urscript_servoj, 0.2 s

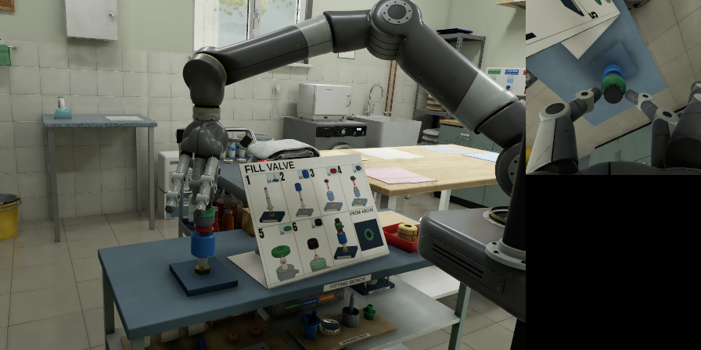R joints -28 47 46 78 -58 82 -98, 418 536 981, 0 1 -100, -88 47 0, 41, tips 0 -34 176, 30 125 157, 0 31 178, -30 125 157. Torso joints 738. Camera -482 702 1259, 92 -31 -23, -31 -95 5
servoj([-0.4927, 0.8274, 0.8106, 1.3561, -1.0136, 1.4291, -1.7154])
rq_move(186)
set_thumb([0.000, -0.034, 0.176])
set_index([0.030, 0.125, 0.157])
set_middle([0.000, 0.031, 0.178])
set_ring([-0.030, 0.125, 0.157])
set_torso([0.738])

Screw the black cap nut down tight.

servoj([-0.4675, 0.8508, 0.8639, 1.3531, -1.0657, 1.4540, -2.1346])
rq_move(198)
set_thumb([0.000, -0.029, 0.176])
set_index([0.030, 0.124, 0.157])
set_middle([0.000, 0.027, 0.179])
set_ring([-0.030, 0.124, 0.157])
